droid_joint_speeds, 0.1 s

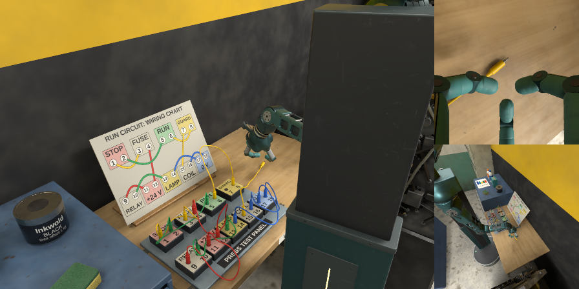R joints -67 8 85 11 -61 110, 293 388 66, 50 5 -87, 51 -82 25, 24, tips 0 -20 137, 18 10 137, -18 10 137. Torso joints 820. Base. Camera -763 -89 757, 73 48 -48, 53 -85 -4

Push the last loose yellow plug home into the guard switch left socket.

[0.14, 0.21, -0.58, 0.22, 0.22, -0.40, 0.83, 0.000, 0.000, 0.000, 0.000, 0.000, 0.000, 0.000, 0.000, 0.000, 0.000, 0.000, 0.000, 0.00]
